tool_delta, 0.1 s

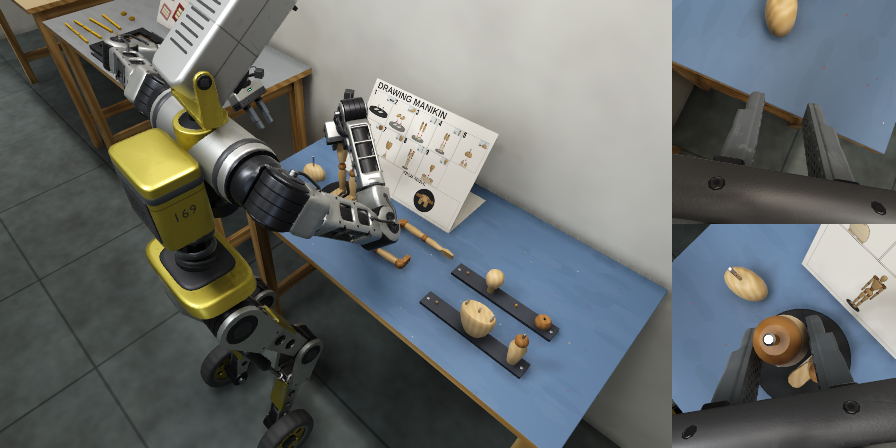R 6 785 1068, -12 84 53, 97 0 23, 35. L -235 824 1242, 48 82 -32, -56 1 -83, 31. Base. Camera 979, -1 72 70, 100 1 0

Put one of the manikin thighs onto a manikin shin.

R497500505500500500491 L500500500 B500500500
